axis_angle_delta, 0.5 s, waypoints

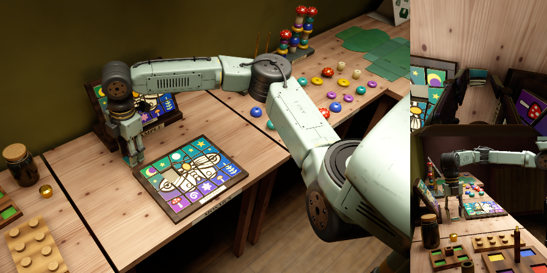R 764 122 720, 0 0 -100, 99 11 0, 48. Base. Camera 151 433 1418, 52 -51 -69, -68 -73 3

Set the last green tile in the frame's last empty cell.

position: -0.1 -0.1 -0.7; rotation: -0.94 -0.31 0.16 0.1; gripper: 3.1
base: 0.0 0.0 0.0
